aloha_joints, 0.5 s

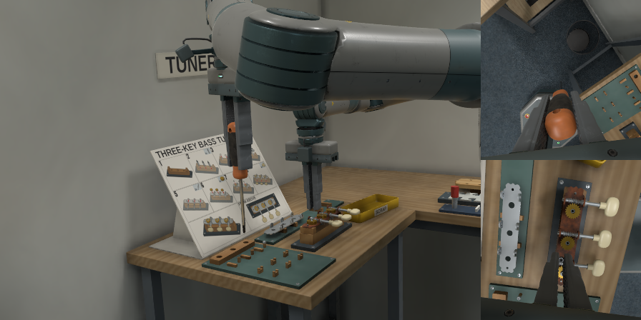R joints 77 29 -87 112 -102 92 1, 528 -90 97, -1 -2 -100, -99 14 0, 8. L joints 97 63 -79 118 101 -104 110, 502 349 300, -1 0 -100, 80 -59 0, 33. Torso joints 788. Base. Camera 67 1153 475, 47 -86 -19, -88 -46 -6
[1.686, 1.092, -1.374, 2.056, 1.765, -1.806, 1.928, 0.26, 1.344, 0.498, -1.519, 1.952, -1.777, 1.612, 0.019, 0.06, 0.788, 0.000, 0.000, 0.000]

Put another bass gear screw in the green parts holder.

[1.687, 1.092, -1.374, 2.058, 1.766, -1.807, 1.931, 0.18, 1.386, 0.085, -1.572, 1.408, -1.764, 1.687, -0.099, 0.00, 0.788, 0.000, 0.000, 0.000]
